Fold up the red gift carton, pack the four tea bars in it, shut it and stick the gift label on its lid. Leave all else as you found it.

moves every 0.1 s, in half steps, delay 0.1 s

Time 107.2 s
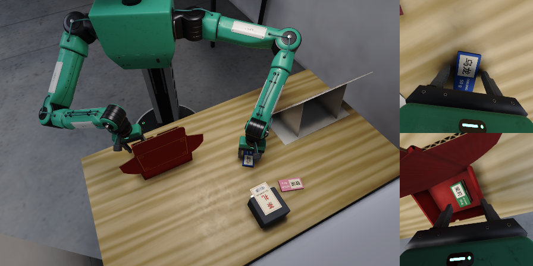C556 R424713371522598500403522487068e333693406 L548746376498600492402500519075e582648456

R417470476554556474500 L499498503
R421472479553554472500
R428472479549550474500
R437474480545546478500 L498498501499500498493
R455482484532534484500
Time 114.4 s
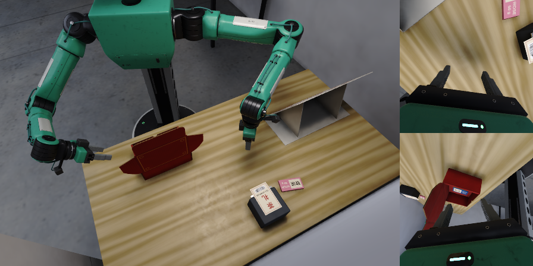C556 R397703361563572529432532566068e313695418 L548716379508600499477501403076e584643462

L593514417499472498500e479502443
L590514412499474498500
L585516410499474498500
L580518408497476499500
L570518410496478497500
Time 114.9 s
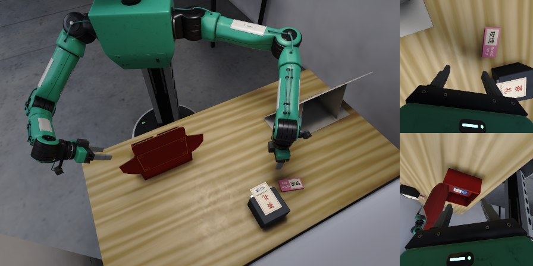C556 R397703361563572529432532566068e313695418 L574720358508600502502501400076e579644448

L559518420498482496500
L541518438499488498500
L525514459
L508508480
hold
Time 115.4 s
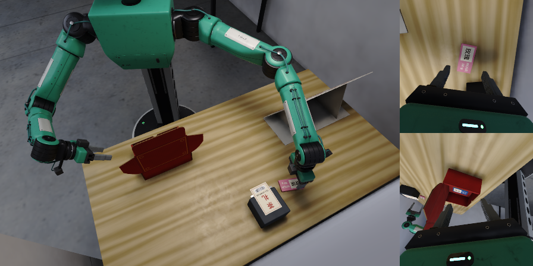C556 R397703361563572529432532566068e313695418 L589725340508600502516501401076e567649429

hold
L496496500499500498500
L498502501
L503528505499502498500e491508491
L508556512499504498500
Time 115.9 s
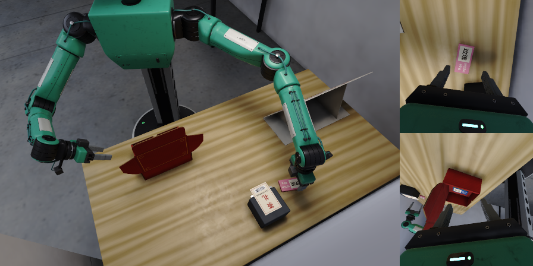C556 R396703361563572529432532566068e313695418 L589726339509600502516500401076e566650427

L511566513
L508562512497502499500
L503552507
L500540504
L496528502
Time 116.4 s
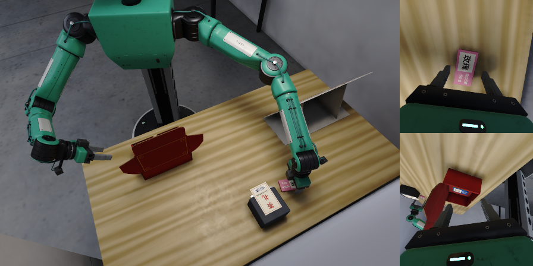C556 R397703361563572529432532566068e313695418 L591742341510600501514499401076e565656427

L497516504
L499506503
hold
hold
L497496504500500500470
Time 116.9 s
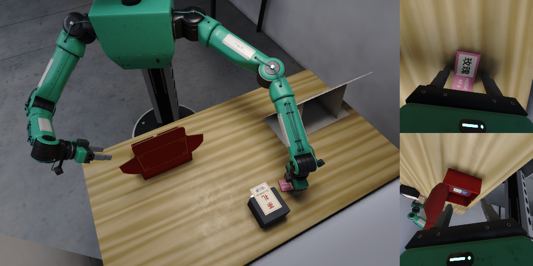C556 R397703361563572529432532566068e313695418 L591747341510600501514499401076e564659426

hold
hold
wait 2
L498496501500500500493
hold
hold
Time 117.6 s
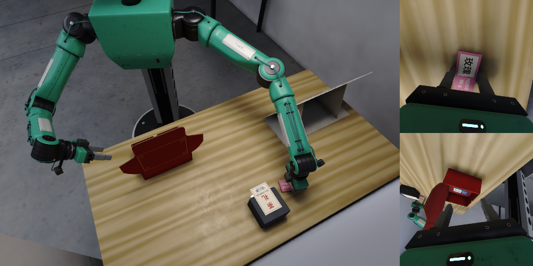C556 R397703361563572529432532566068e313695418 L591747341509600501514499401051e564659426

L497498504500500500504
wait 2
R514502464513514494500 L499474503
R529504428528528489500 L493452508500502500500
R539506410535534485500 L470440530500504500500e539452539
R539506410533536486500 L439444558500506500500e556452564
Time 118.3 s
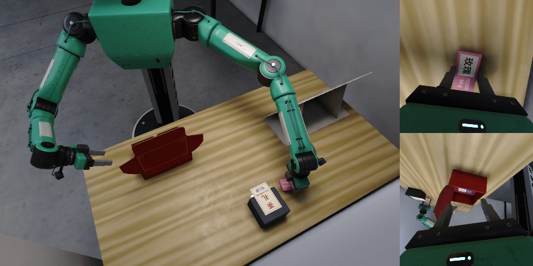C556 R400704354568567530440528575068e318695414 L591742341509600501513499401051e565657427

R539504410533536486500 L419450580500510500500e557456581
R539502410533536486500 L407458587501516502500
R541504411530534488500 L402468587501520502500
R548504416525532488500 L401472584503520501500
R561500442517524489500 L400474582503520501500
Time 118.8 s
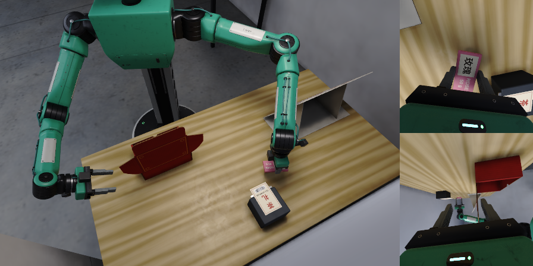C556 R410706330584549524468507595068e335692404 L571731359510599499502499400051e579646448

R571498468507514492500 L399474580501520502500
R568496498 L395474578501520502500
R555496518499504498500 L393476577503522501500e507490514
R529498519 L391476573502522499500
R509498509 L387476570500524500500
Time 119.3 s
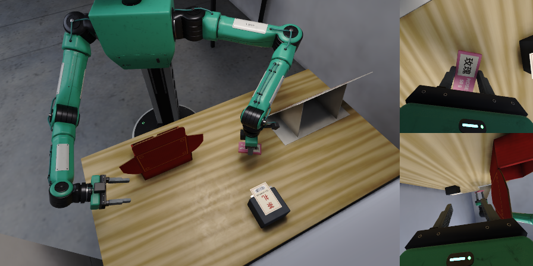C556 R427706323589542518480500598068e348692401 L545725379509600498483499401051e583645459

L386478567501524502500
L387480564503526501500
R499498503 L384480559503528501500e482494449
L379478552500530500500
L375478545500532500500
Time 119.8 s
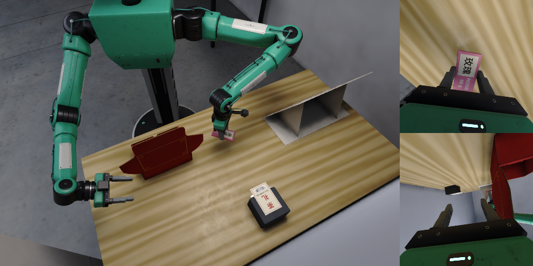C556 R428706324589542518480500598068e348693402 L516720395509600496462500408051e582644454

L373480537500534500500
L373482526503536501500e432496388
L371484514503538501500e419492384
L372488493500542500500e406496384
L376494474500544500500e399500393
